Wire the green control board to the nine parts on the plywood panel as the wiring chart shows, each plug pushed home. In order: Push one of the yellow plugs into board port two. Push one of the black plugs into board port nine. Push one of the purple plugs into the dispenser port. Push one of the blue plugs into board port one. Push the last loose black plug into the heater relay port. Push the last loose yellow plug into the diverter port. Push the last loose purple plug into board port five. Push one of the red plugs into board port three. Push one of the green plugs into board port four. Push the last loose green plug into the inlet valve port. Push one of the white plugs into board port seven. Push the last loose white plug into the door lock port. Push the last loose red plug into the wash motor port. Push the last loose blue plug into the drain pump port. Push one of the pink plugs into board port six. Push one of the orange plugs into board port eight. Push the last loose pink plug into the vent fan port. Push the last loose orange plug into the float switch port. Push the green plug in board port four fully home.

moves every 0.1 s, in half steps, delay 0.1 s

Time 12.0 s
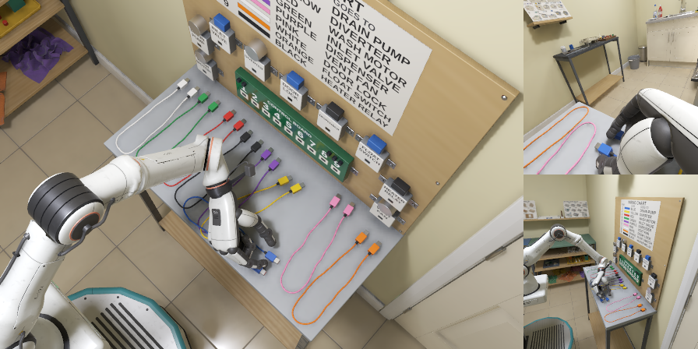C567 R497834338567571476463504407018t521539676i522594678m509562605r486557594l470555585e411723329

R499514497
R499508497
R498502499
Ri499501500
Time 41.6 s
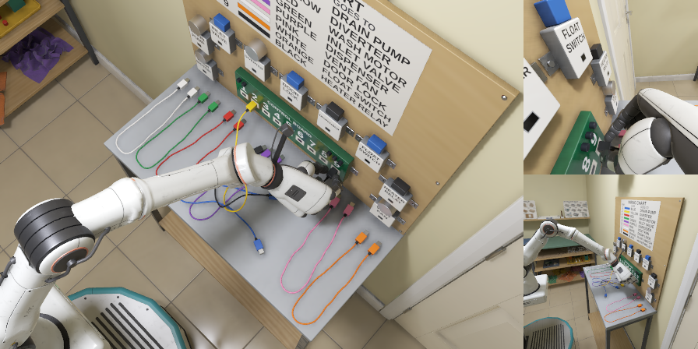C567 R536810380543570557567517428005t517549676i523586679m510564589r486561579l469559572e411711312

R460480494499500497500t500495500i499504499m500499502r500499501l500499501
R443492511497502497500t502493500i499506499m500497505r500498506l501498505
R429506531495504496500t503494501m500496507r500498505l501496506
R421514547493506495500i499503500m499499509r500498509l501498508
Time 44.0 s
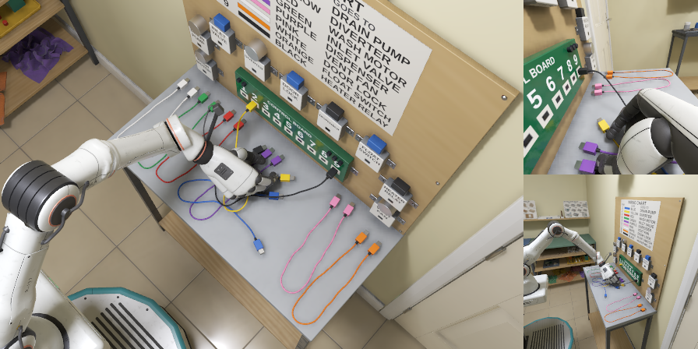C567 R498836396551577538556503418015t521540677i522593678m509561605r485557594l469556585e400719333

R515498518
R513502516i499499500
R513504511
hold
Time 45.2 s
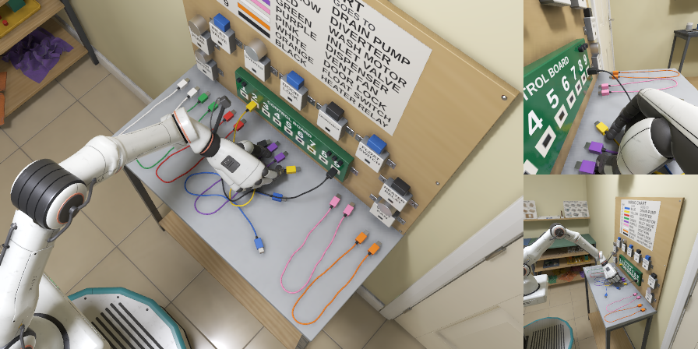C567 R502834401551577538557503418015t521540677i521592678m509561605r485557594l469556585e402722335

R478494468
R480510473500498500500
R488516485
R501516498
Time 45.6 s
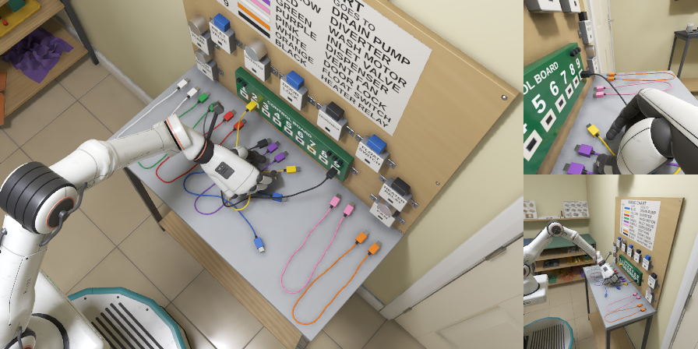C567 R498834396550577539558503419015t521540677i521592678m509561605r485557594l469556585e400718332

R509508510
R515502516r501500500
R517498517
R517498517
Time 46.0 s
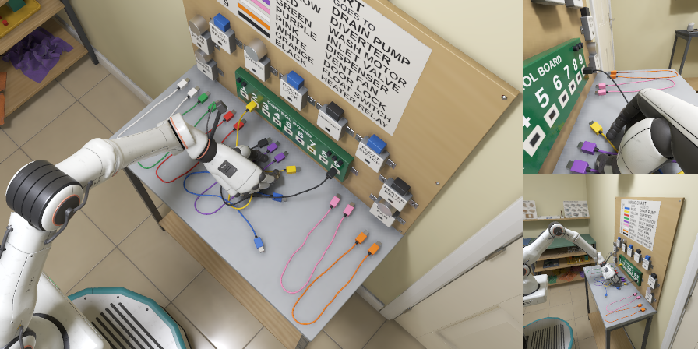C567 R500836398550578538558503418015t521540677i521592678m509561605r486557594l469556585e401720334

R516500519
R516500519r499500500
R512502513
R507502505l501499500
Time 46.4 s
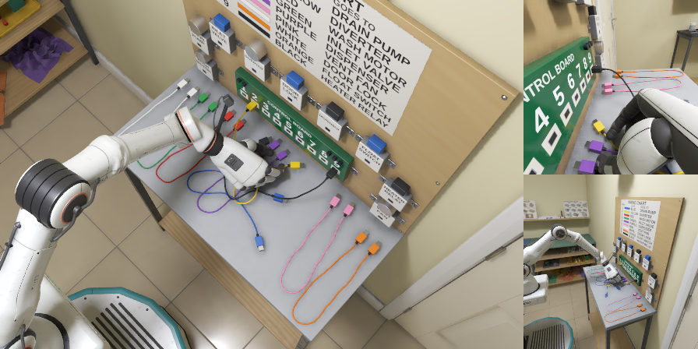C567 R504836403550578538558503418015t521540677i521592678m509561605r486557594l469556585e404725336

hold
Rl501500500
hold
Ri500501500
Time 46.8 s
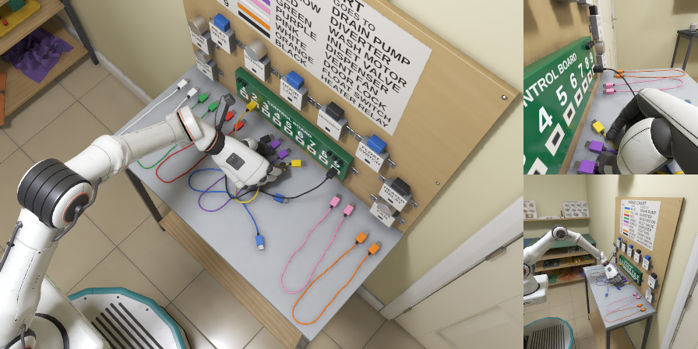C567 R504836403550578538558503418015t521540677i521592678m509561605r486557594l470555585e404725336

hold
hold
Rm500501500
R501492498
R499478497
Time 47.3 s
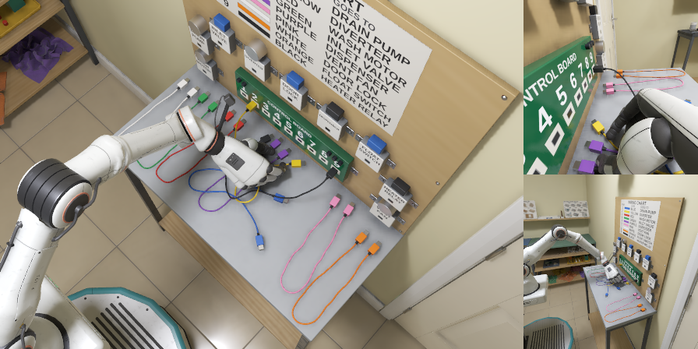C567 R504836403550577538558503418015t521541677i522592678m509561605r486557594l470556585e404725336

R493468491
R482478480
R474494473
R471502470500498500500
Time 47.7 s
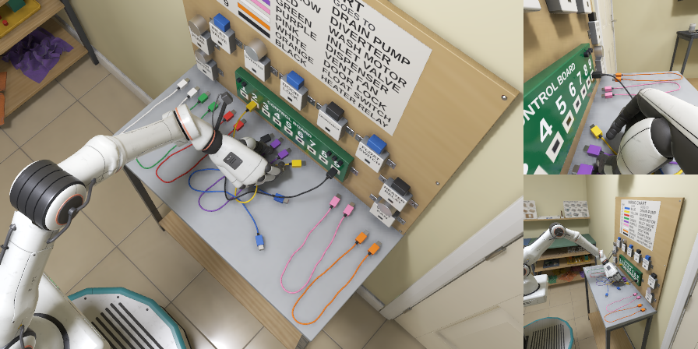C567 R502832400550577539558503419016t521541677i522593678m509562605r486557594l470556585e401720333

R471504470
R479508477
R487514489
R500514500
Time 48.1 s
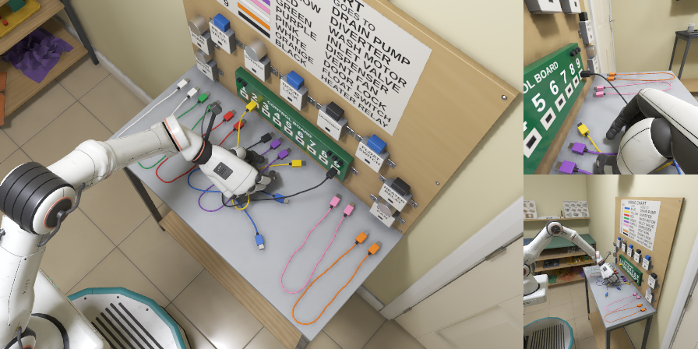C567 R497833395550577539559503419016t521541677i522593678m509562605r486557594l470556585e399717331

R510510508
R517502513r500501500
R518498515
R516498514502500501500
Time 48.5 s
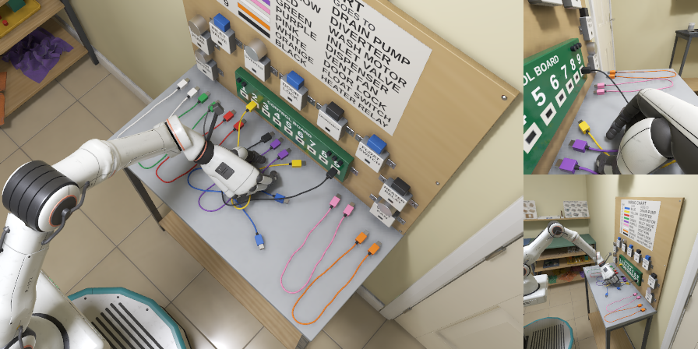C567 R499836398550578539558503419016t521541677i522593678m509562605r486557594l470556585e401720333

R518498515
R518498515
R518498515
R518498515
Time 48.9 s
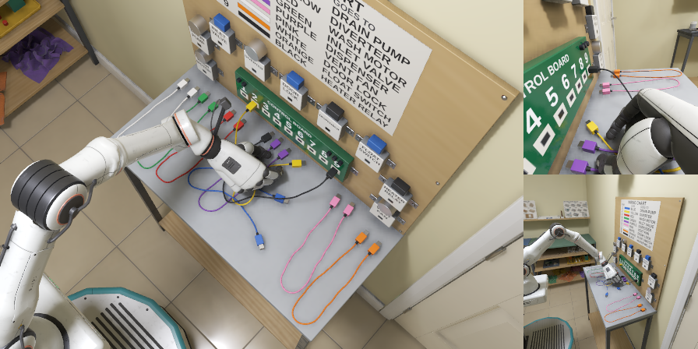C567 R502836401549578539558504419016t521541677i522593678m509562605r486557594l470556585e403722335

R516500514
R516500514
R511502511
R505502504
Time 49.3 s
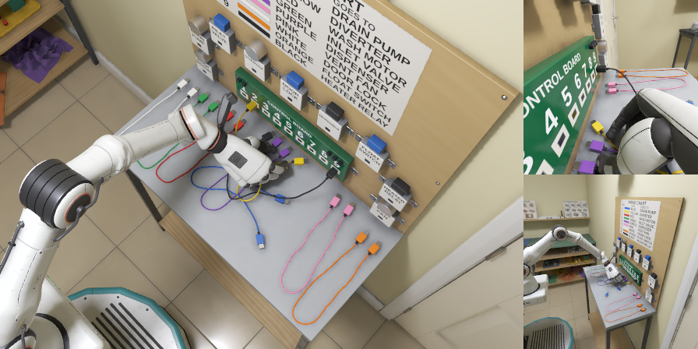C567 R506836405549578539558504419016t521541677i522593678m509562605r486557594l470556585e405726337

Rt501500500i500499500
Ri499499500
hold
R500498500495500496500t502499500
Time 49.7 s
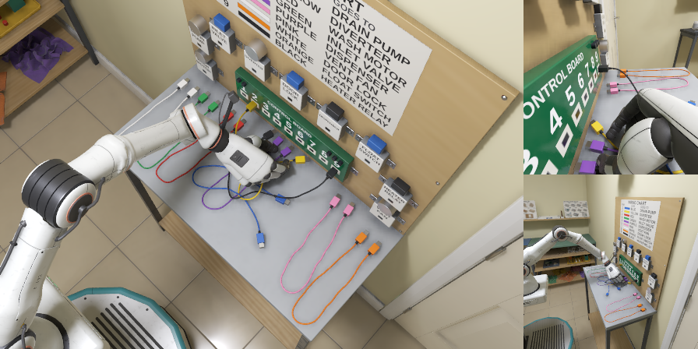C567 R507836405549578539559504419014t520541676i522592678m509562605r486557594l470556585e405726337

R499496502485498488500
R501492503477494481500
R503492503473494479500
R505494504477494481500t502500501
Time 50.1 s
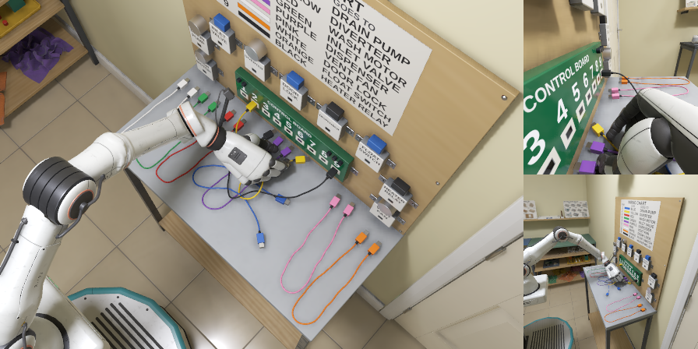C567 R507835405554577533560491421015t520541676i521592678m509562605r486557594l470556585e404729339

R511498506488492487500
R514498507498492495500
R515500510
R510500512502496501500t501498500
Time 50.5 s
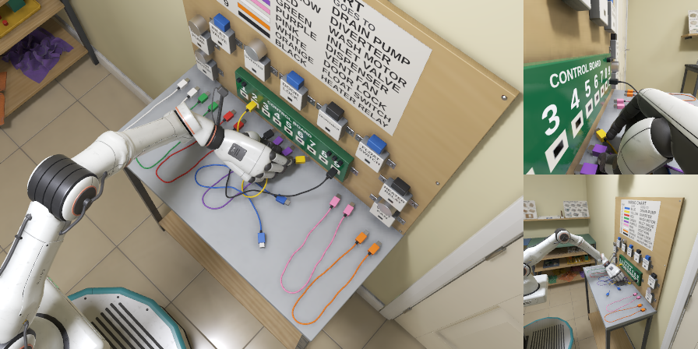C567 R510835407559576528564477426014t522542677i521592678m509562605r486557594l470556585e405733342

R499498515504492501500
R493500512507492505500t499498500
R497502503514496514500
R502504494520498520500
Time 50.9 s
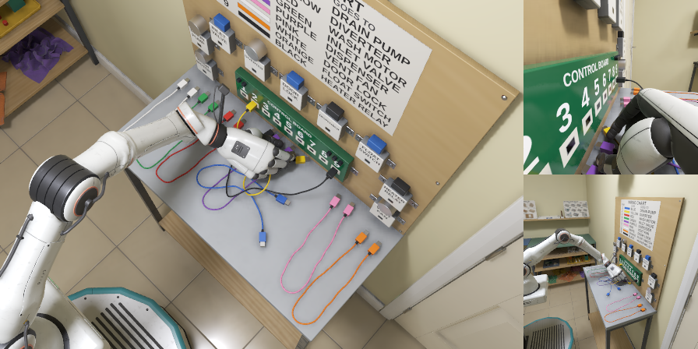C567 R510835410556576533567482428014t523542677i521592678m509562605r486557594l470556585e405731340

R503506493524500522500t498498500
R501506492521500518500
R499502487511502511500
R497502486
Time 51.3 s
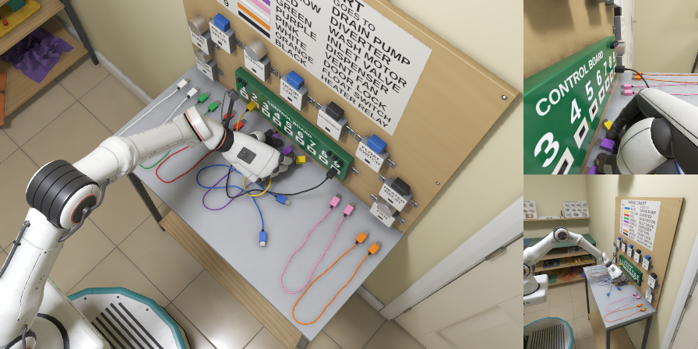C567 R510836410545577546568503427015t521540677i521592678m509562605r486557594l470556585e407726336

Rt500501500i500501500
hold
R500500496
Ri499502501
